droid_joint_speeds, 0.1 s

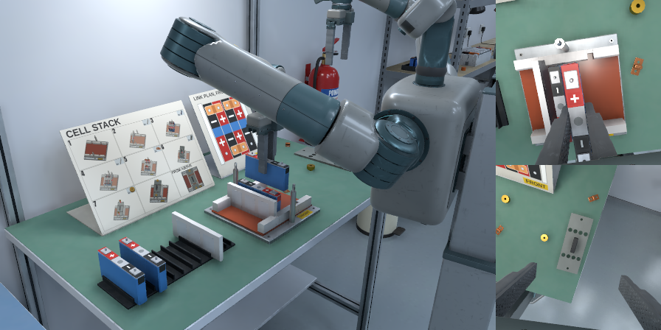R joints 145 66 -111 103 -62 113 -141, 455 -453 1226, 0 1 -100, 0 -100 -1, 128. L joints 118 20 -110 124 -72 69 -94, 445 40 991, 0 1 -100, -16 -99 -1, 22. Torso joints 666. Base. Camera -142 1063 1510, 49 -77 -40, -84 -54 1

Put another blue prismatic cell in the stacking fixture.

[0.00, 0.02, 0.00, 0.02, -0.01, 0.00, 0.00, 0.00, -0.11, -0.07, -0.11, 0.04, -0.20, -0.11, 0.14, 1.00, 0.006, 0.000, 0.000, 0.00]
